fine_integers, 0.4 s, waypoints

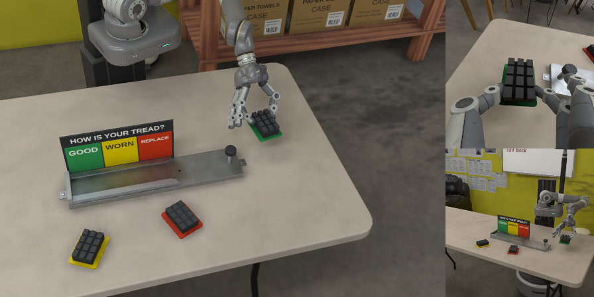R 594 195 98, 72 -17 -67, -18 -98 5, 50, tips 0 -39 175, 30 96 176, 0 34 177, -30 96 176. Base. Camera 1528 -683 1301, -54 42 -73, 57 82 5
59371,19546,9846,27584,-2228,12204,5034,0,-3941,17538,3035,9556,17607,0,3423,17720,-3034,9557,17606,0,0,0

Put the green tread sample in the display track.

60150,14097,12498,25182,-7634,11032,3563,0,-1983,17047,3034,9525,17626,0,530,16820,-3034,9526,17625,-14,0,-1
